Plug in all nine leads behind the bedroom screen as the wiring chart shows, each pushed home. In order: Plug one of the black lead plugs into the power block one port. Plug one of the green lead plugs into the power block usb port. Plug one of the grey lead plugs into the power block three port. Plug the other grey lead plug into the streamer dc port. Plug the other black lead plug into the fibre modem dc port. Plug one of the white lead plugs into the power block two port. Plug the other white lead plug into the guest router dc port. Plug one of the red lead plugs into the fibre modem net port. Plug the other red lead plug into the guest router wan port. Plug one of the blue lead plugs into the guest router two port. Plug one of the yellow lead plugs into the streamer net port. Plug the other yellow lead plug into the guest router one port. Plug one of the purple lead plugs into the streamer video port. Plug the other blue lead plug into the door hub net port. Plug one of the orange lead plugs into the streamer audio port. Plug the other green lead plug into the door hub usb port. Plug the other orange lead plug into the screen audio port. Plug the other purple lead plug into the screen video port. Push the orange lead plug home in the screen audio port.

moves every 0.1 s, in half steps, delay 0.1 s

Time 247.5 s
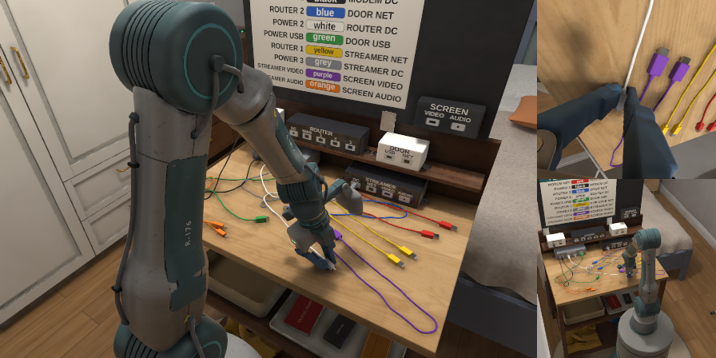C534 R534659399529595509580471553010e478525346

R499474497
R498488499
hold
hold
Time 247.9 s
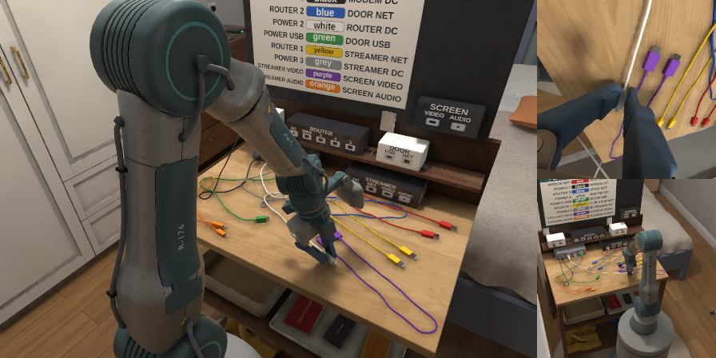C534 R533654399529595510580471552010e476524342

hold
R489494507500488500500
R477486519500474500500
R460476531499458502500
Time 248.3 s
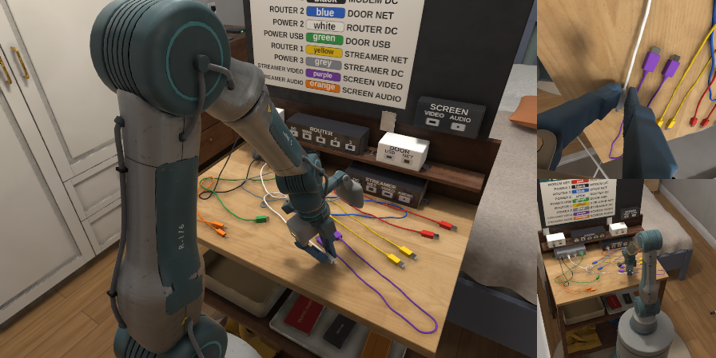C534 R533654399528595510578471555010e475524342

R450472540500448503500
R445468545500442503500
R443468545498440504500
R444466545498440504500
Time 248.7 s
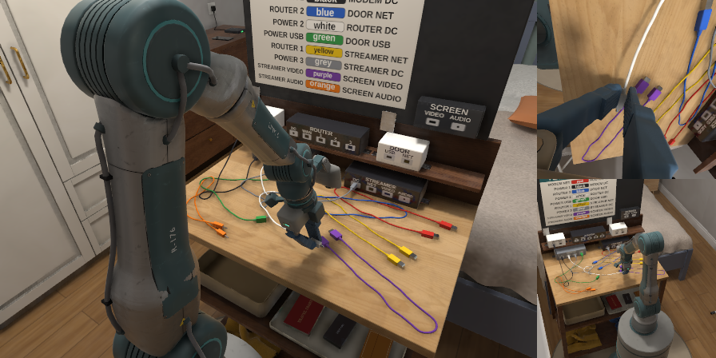C534 R524648407523596518556472578010e471523338

R443466545499440503500
R444466546499438503500
R443466549499438503500
R440470554498438502500
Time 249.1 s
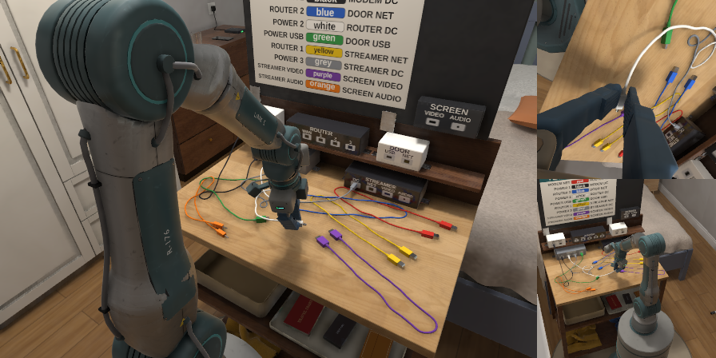C534 R512641416513596523518474595010e468522335

R438472559498440502500
R435474569500440502500
R434476579502438502500
R432478583502438502500
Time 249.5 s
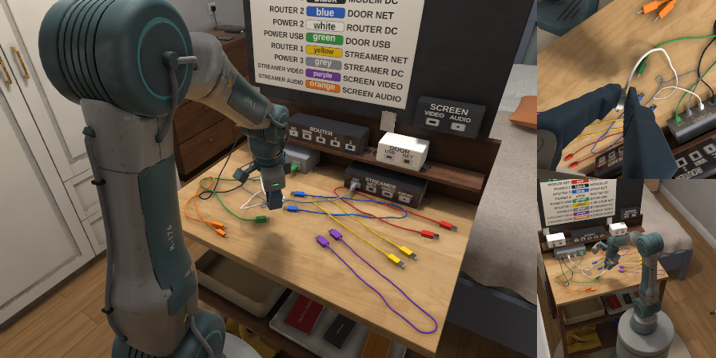C534 R500634429503597525476476594010e468523338

R432478586501438503500
R432478587501440503500
R432478587501440503500
R437480590500440503500
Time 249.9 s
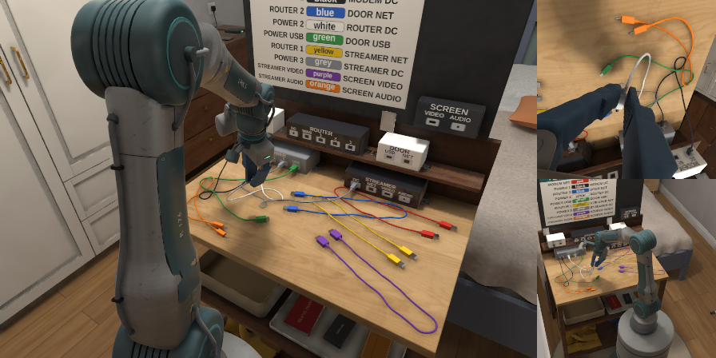C534 R486630446492597523438477575010e469525350

R451480594503444503500
R487484597503458503500
R526488596501474502500
R562494587501492502500
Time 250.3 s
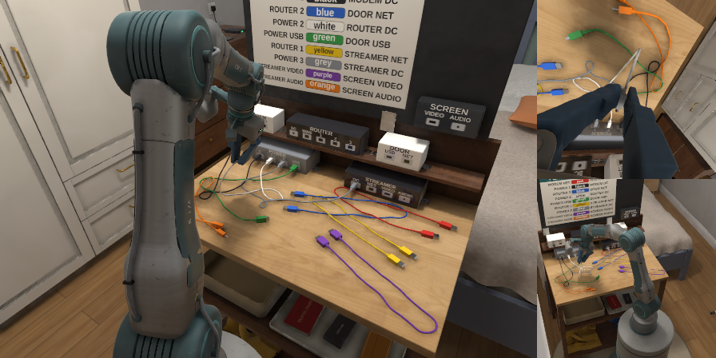C534 R477625465483597518415476547010e470531366

R581498575503504501500
R589500566503512501500
R590502565502512499500
R587504563502512499500
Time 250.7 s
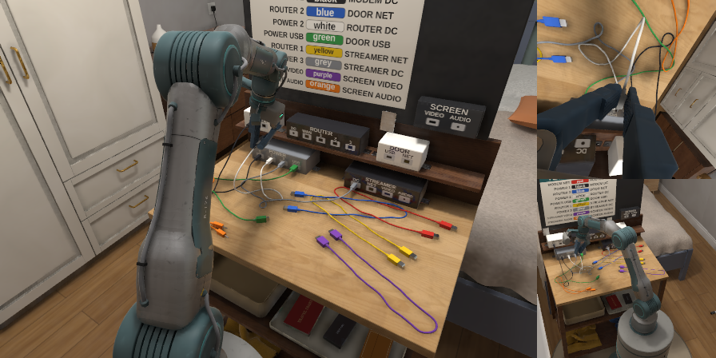C534 R491624482482597518415475546010e478541382

R577508559502510499500
R558518548502508499500
R539528539
R522524526
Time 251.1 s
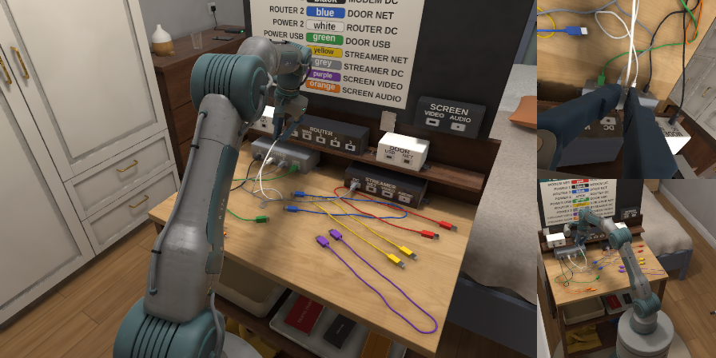C534 R507626494483597519418475552010e486552393

R513512515
R507504507
R503502505
hold
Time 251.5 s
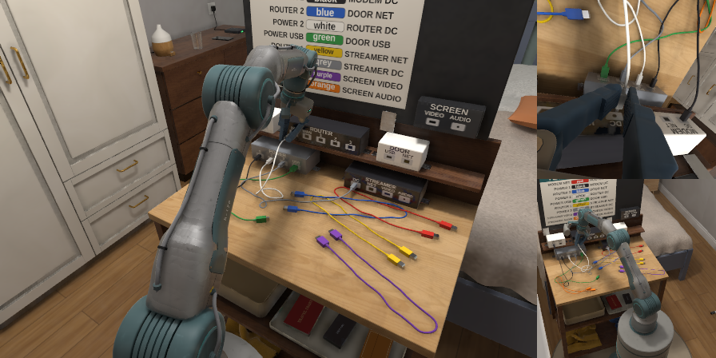C534 R511629499483597519418476552010e489557397

R500502500
R501502497
hold
hold
hold
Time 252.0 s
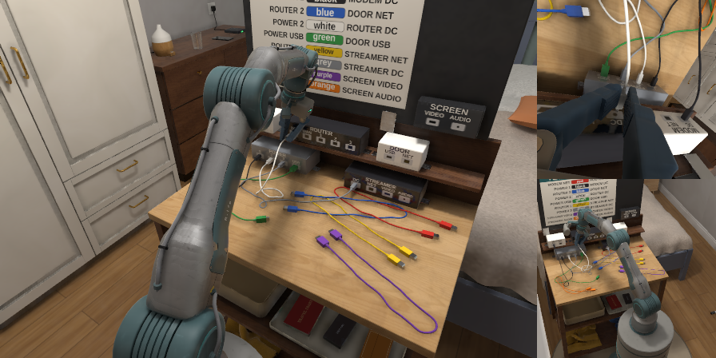C534 R511629499484597519418476553010e489558398

hold
hold
hold
R499500496
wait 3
R502502499
R504502502
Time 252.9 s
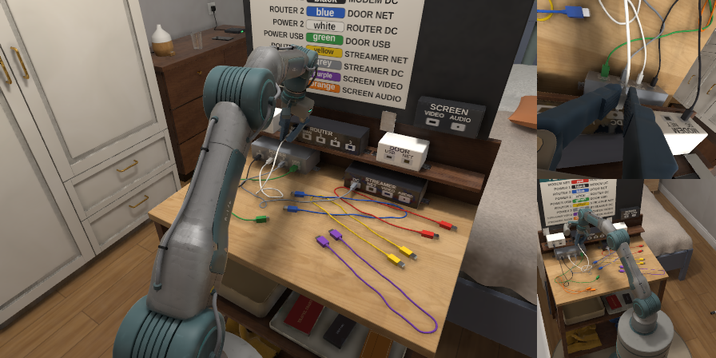C534 R511629499484597519418476552010e489558398

R506502506
R506500506
R504500507
R504500507
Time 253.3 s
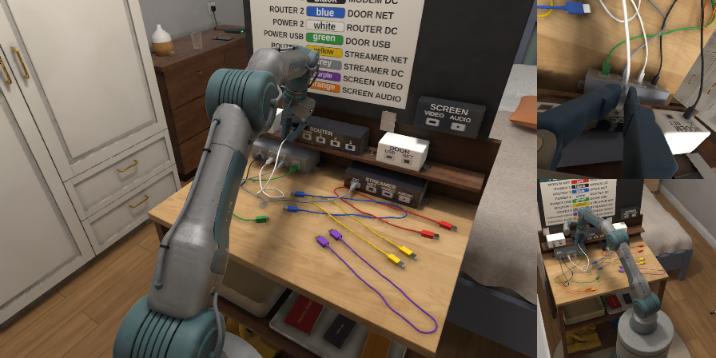C534 R512629500483597519418476553010e490559399

R506502508
R507502510
R508502512
R509502513
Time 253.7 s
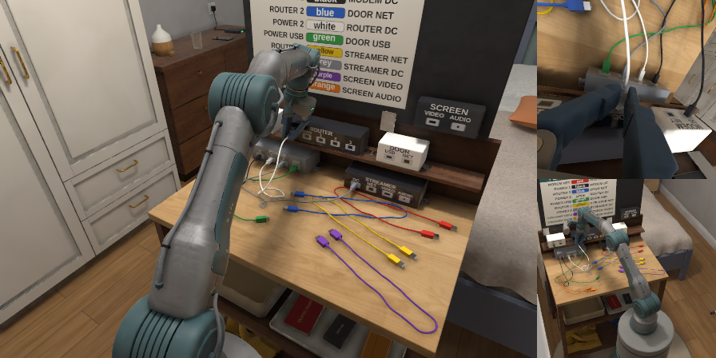C534 R513629501483597519419476553009e490562401

hold
hold
R501502502
R498502497
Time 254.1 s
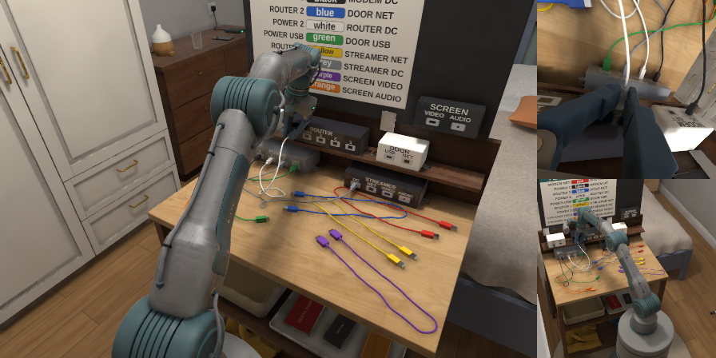C534 R514629502483597519419476553009e491564402

hold
hold
hold
R499502496500500500510
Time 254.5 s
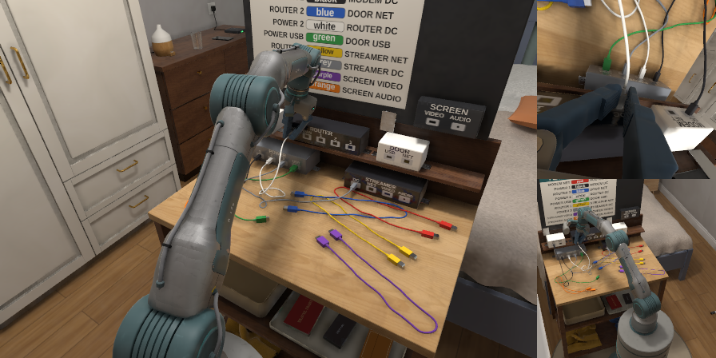C534 R514629502484597519418476553009e491562401

R499502496500500500509
hold
hold
R498488489
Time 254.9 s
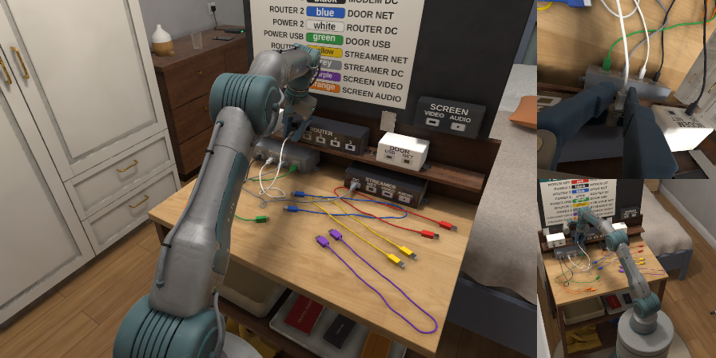C534 R513629502484597519418476553019e490562401

R496466476499500498500
R485454452
R466460424499500498500
R467474401498500497500
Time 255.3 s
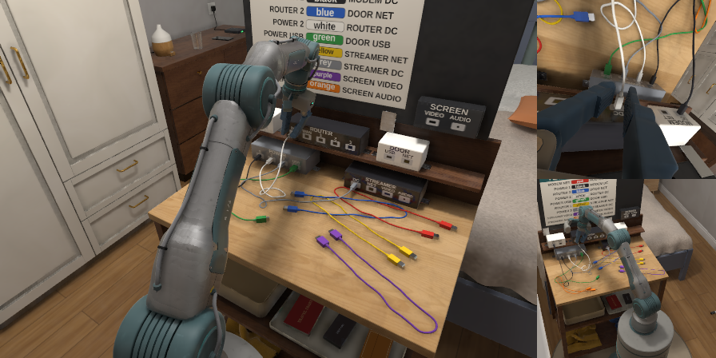C534 R511623496484597519418476553019e489556396

R488486390
R516496388498500497500
R536502389
R543504396496500498500
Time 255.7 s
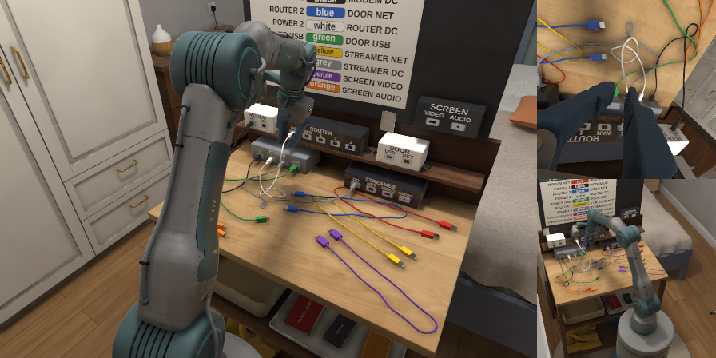C534 R510620474487597519418479553019e483540378

R545504402
R539504418496500498500
R530504437
R516504463
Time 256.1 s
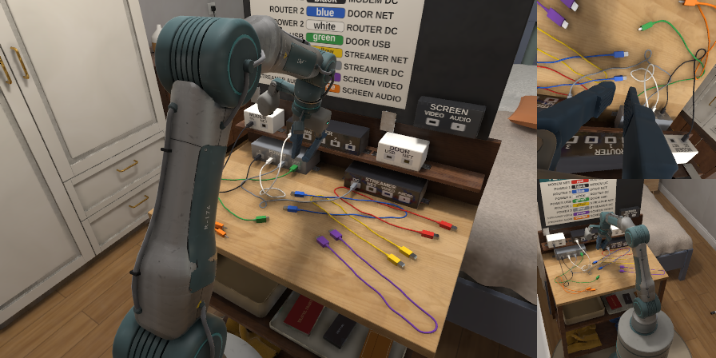C534 R519621455488598517418480553019e483533365

R506502484
hold
hold
hold
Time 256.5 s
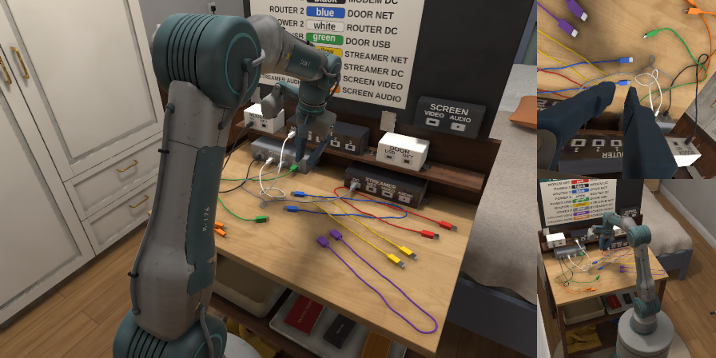C534 R521621452488598516418481553019e484531363

hold
R519502492500510500505
R542504487500520500500
R571504479501532502500
R589506474501540502500
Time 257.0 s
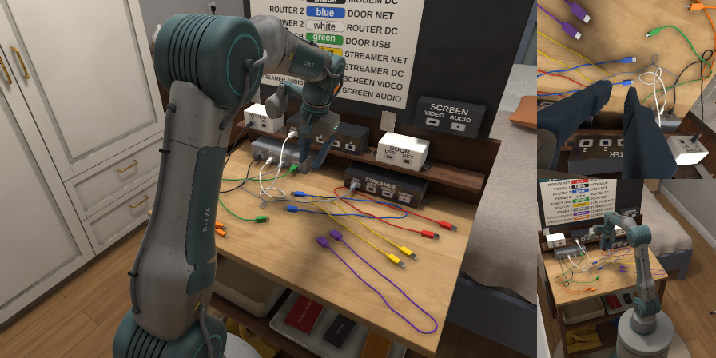C534 R525621451489598517421481559024e485532362

R602506471503546503500
R606506469504548501500
R606506468503548500500
R606506468503548499500
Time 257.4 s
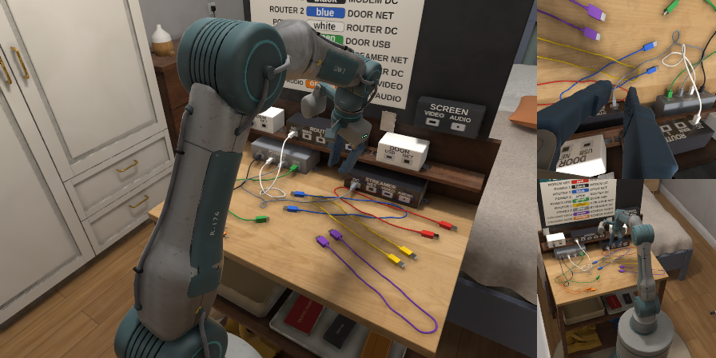C534 R545622446492597522444478580024e492533361

R606508470503548499500
R608506470503548499500
R607506468503548499500
R605506467502548499500
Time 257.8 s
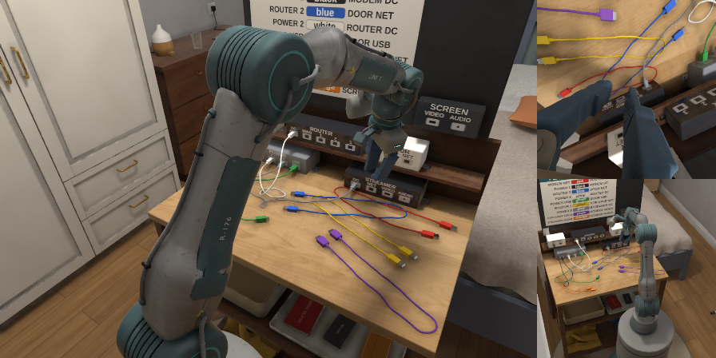C534 R567623439500597525474476593024e500536361

R605514469502550498500
R602524472502552498500
R596542473502552498500
R586558475504554498500
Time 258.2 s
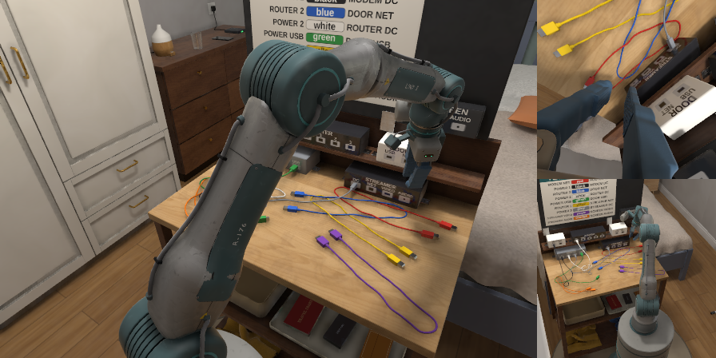C534 R589626433508596525509474596024e510542361

R573574477503552495500
R559582480503550495500
R541578485502542495500
R530566489503532496500
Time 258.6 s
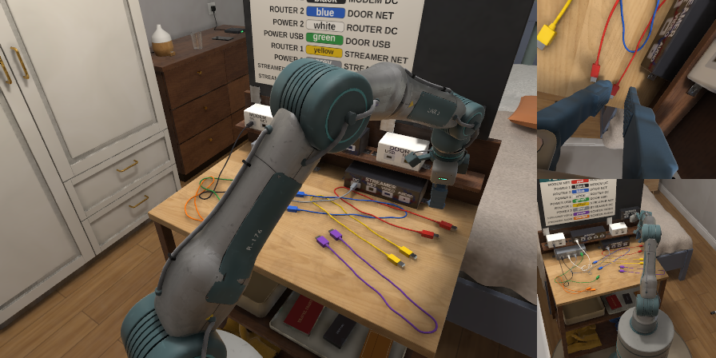C534 R606640428518596523543472586024e519548363

R519544493501520497500
R509526496499512498500
R502510499500506497500
R500506500
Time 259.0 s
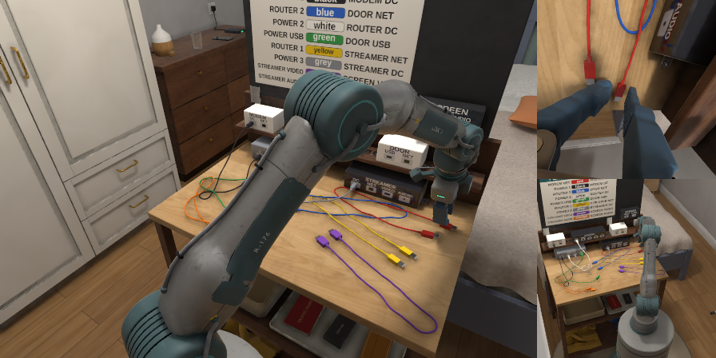C534 R611650427523595520556471577024e523552365

R499504498500502500500
R499504498
hold
hold
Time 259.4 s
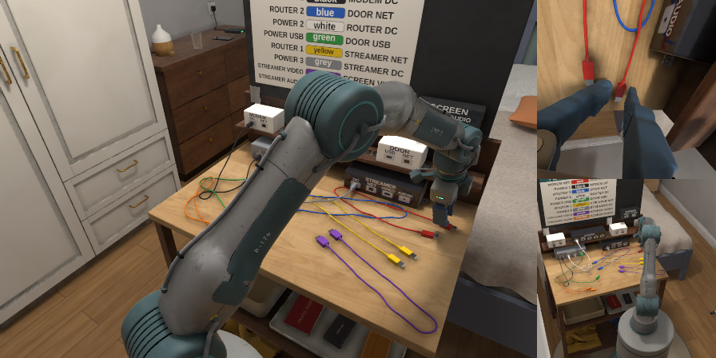C534 R611651427523595520558470576024e523553365

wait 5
R497500500
R496500501
hold
hold
hold
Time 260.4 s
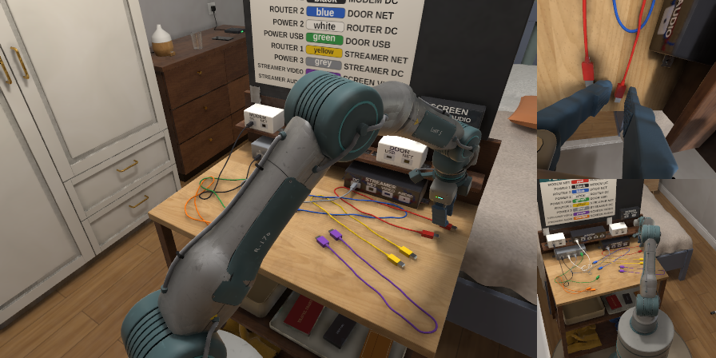C534 R611651427523595520558470576024e523553366

R504518505500502497500
R507534509501504494500
R506542511
R502534506500500497493
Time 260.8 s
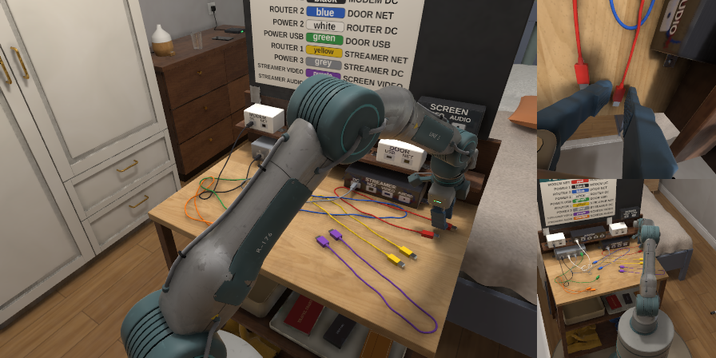C534 R612655428525595519558469575024e524555367

R501526502
R500516500
R501510502
hold
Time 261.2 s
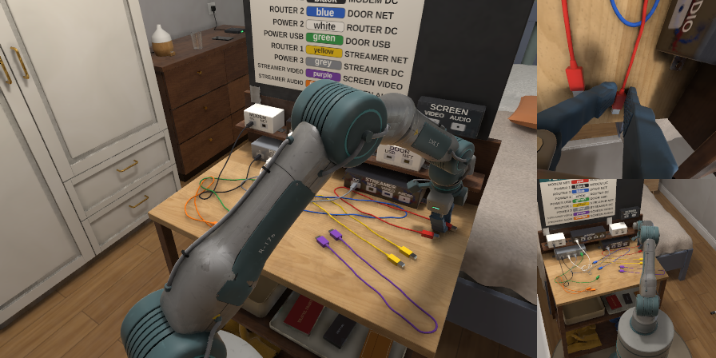C534 R613659429526595519558469575017e526557368

R498504501500502500497
hold
R498504501500500497497
hold
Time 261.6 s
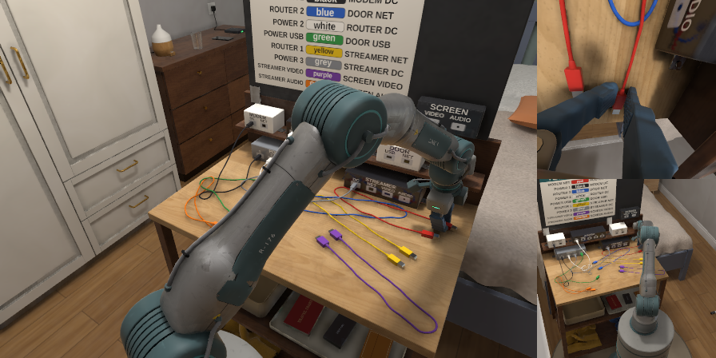C534 R613659429526595519559469575015e526557369

R497504500500500500500
hold
R497504500500500500492
R497504500500500500492
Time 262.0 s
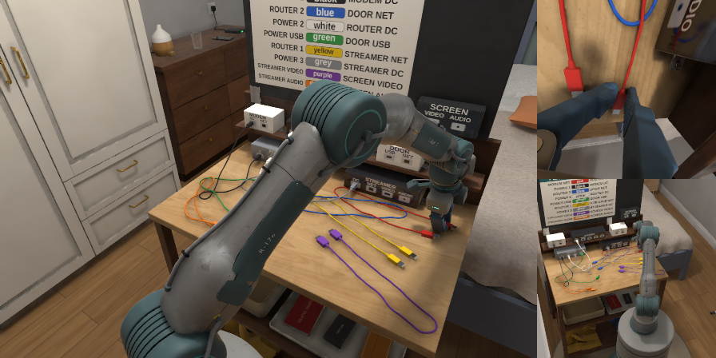C534 R613659429526595519559469575014e526557369

R497504500500500500493
hold
R497498500
R497490500
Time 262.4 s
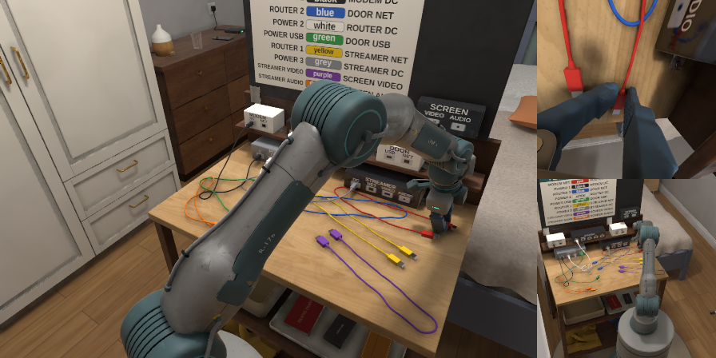C534 R613659429526595519558469575014e526557369

R497478500
R499468498
R499472498
R499484498
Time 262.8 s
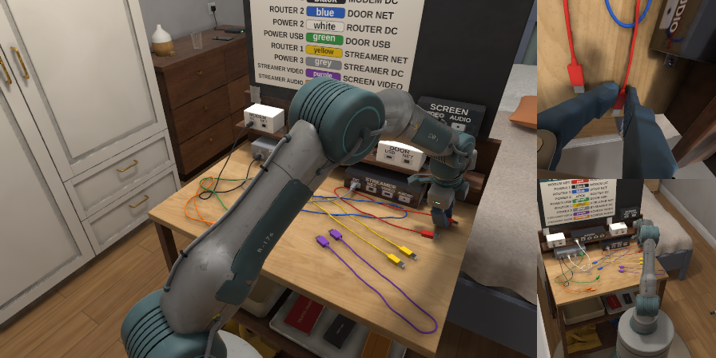C534 R613655429526595519558469575014e525556368

hold
hold
hold
R488498476500502500500
R477496451500506500500
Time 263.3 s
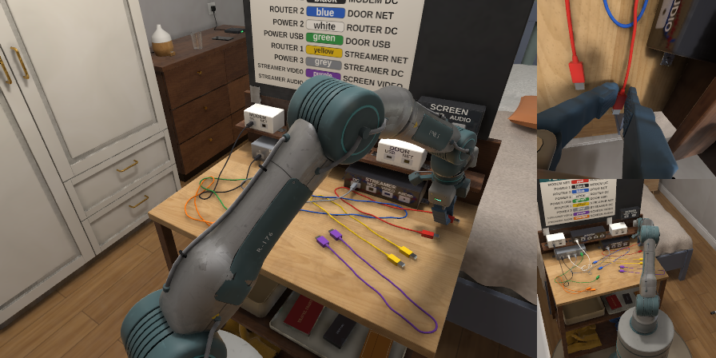C534 R613654429526595519559469575014e524555368

R467492423502510499500
R460492411500512500500
R458490406499512501500
R456488407499512501500
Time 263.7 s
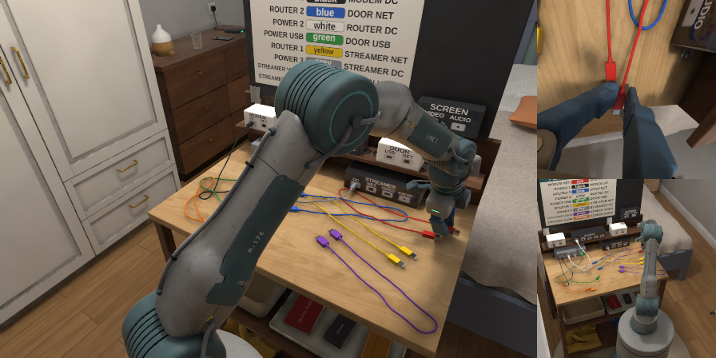C534 R607653415528594518563468571014e519546360

R451484410499512501500
R445478413499512501500
R439474419497510500500
R436470424497508500500
